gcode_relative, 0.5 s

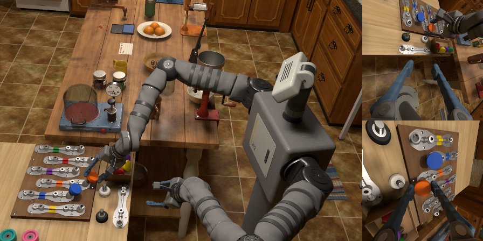R 693 -204 23, 56 -12 -82, 81 -14 57, 46. L 485 10 122, 40 -58 -70, -45 -80 40, 53. Camera 712 994 1346, -22 -73 -65, -97 21 9

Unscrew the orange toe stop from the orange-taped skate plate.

T1 G91 G1 X0.3 Y0.3 Z-1.0 A28.2 B4.6 C-41.9 S61.3
